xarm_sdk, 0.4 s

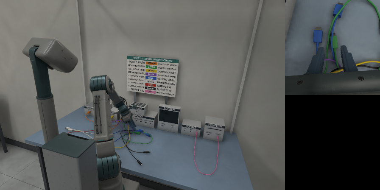R 537 53 55, 15 -48 -86, -96 -30 0, 31. Base. Camera -502 -355 701, 89 30 -33, 33 -94 3
arm.set_servo_cartesian([537.0, 52.9, 55.3, 179.7, -30.4, -72.6])
arm.set_gripper_position(239)
base.move(0.0, 0.0, 0.0)

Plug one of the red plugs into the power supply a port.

arm.set_servo_cartesian([534.9, 38.8, 57.7, 179.5, -28.4, -66.5])
arm.set_gripper_position(115)
